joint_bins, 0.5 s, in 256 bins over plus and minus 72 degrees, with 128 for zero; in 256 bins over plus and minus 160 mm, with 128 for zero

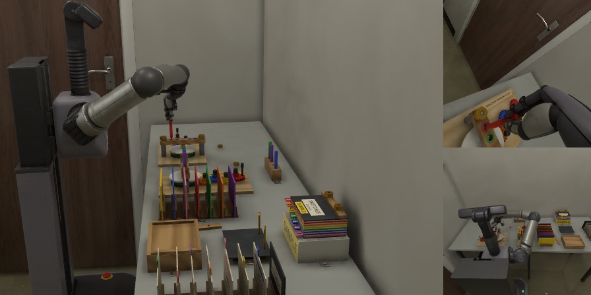R joints 128 27 72 108 146 52 138, 352 99 164, 0 0 -100, -26 97 0, 2, tips 12 30 105, 20 43 106, 5 46 106, -8 36 47. Torso joints 600. Base. Camera 302 -1838 655, 12 95 -30, 99 -13 -1

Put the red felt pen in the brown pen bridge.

125 129 124 132 125 123 127 0 128 128 128 128 128 128 128 128 128 128 128 128 128 128 128 128
